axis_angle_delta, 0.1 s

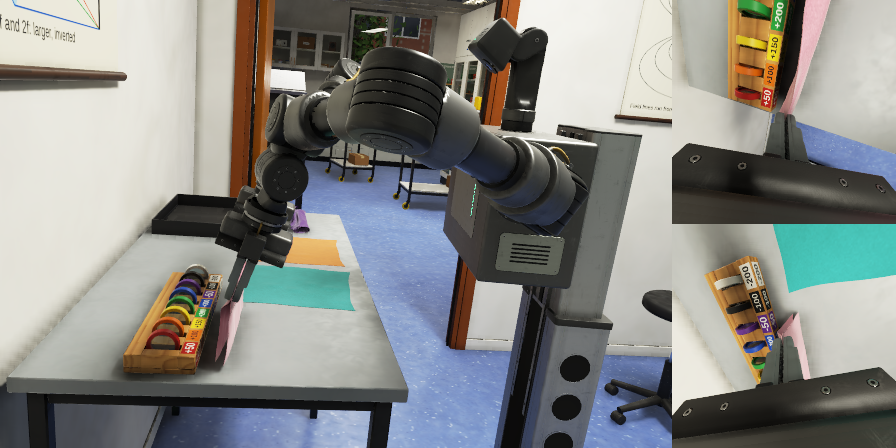R 569 84 131, 30 2 -95, -95 -7 -30, 2. L 554 301 130, 30 3 -95, -95 -7 -31, 2. Base. Camera 406 1113 464, -1 -97 -25, -100 -1 9

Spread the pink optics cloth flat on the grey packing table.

right position: 0.0 0.0 0.0; gripper: 0.0
left position: -0.1 0.0 0.1; gripper: 0.0
